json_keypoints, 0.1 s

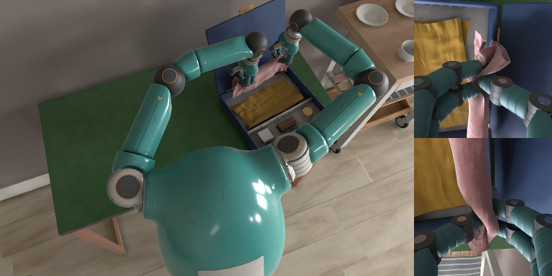R 535 -373 167, 18 5 -98, 93 32 19, 0, tips 0 -5 143, 12 9 144, -12 11 144. L 471 -203 169, 17 6 -98, 93 32 18, 0, tips 0 3 142, 12 -9 145, -12 -8 144. Base. Camera -230 57 1151, 44 -7 -90, -20 -98 -2
{"right": {"points": [513.1, -379.1, 284.8, 525.7, -375.8, 165.1, 544.2, -369.4, 168.9], "thumb": [0.0, -5.0, 142.5], "index": [11.5, 9.3, 144.0], "middle": [-11.5, 11.3, 144.4]}, "left": {"points": [450.4, -210.4, 286.5, 480.5, -199.5, 170.4, 461.9, -205.9, 166.7], "thumb": [0.0, 3.2, 142.1], "index": [11.5, -8.8, 144.6], "middle": [-11.5, -7.6, 144.3]}, "base": [0.0, 0.0, 0.000]}

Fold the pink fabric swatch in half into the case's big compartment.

{"right": {"points": [513.1, -379.3, 284.9, 525.6, -375.9, 165.2, 544.2, -369.5, 169.0], "thumb": [0.0, 17.7, 128.3], "index": [11.5, -7.2, 136.5], "middle": [-11.5, -7.2, 135.9]}, "left": {"points": [450.3, -210.4, 286.5, 480.4, -199.5, 170.4, 461.8, -205.8, 166.7], "thumb": [0.0, -18.8, 127.9], "index": [11.5, 10.1, 135.4], "middle": [-11.5, 10.0, 135.8]}, "base": [-0.1, -0.1, 0.000]}
